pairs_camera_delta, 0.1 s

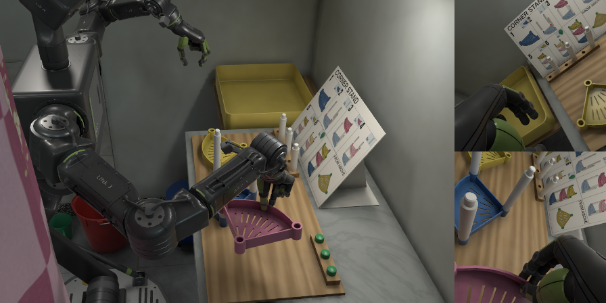R 95 133 1156, -10 90 43, 41 -35 84, 0, tips 15 40 124, 23 53 125, 5 52 125, -10 42 56, -22 42 51. L -113 -297 1537, -2 81 58, -99 5 -10, 35, tips 15 -22 124, 24 -72 126, 6 -72 125, -10 -40 66, -22 -39 59. Base. Camera 957, 2 -81 -59

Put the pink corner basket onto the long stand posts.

R: position x=-4 y=-23 z=+1 rotation rx=+0.3 ry=-10.1 rz=-7.3 thumb thumb_x=+3 thumb_y=+22 thumb_z=-9 index index_x=-2 index_y=-10 index_z=-4 middle middle_x=+0 middle_y=-11 middle_z=-6 ring ring_x=+0 ring_y=+0 ring_z=+0 little little_x=+1 little_y=-1 little_z=+1 | L: position x=+0 y=+0 z=+0 grip=+1 thumb thumb_x=+0 thumb_y=+0 thumb_z=+0 index index_x=+0 index_y=+0 index_z=+0 middle middle_x=+0 middle_y=+0 middle_z=+0 ring ring_x=+0 ring_y=+0 ring_z=+0 little little_x=+0 little_y=+0 little_z=+0 | base forward=+0 left=+0 turn_left=+0.0
